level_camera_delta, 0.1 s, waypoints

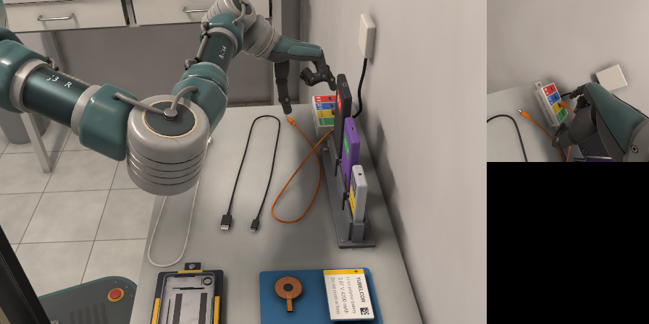R 97 513 827, 29 93 -22, 88 -16 45, 61, tips 15 -5 124, 15 98 125, 6 44 75, -10 40 66, -21 40 59. Base. Camera 597, -4 63 78, 100 6 0

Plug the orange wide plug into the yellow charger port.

R502503498510516511499t500501500m500500500r500501499l500500500 B499499500
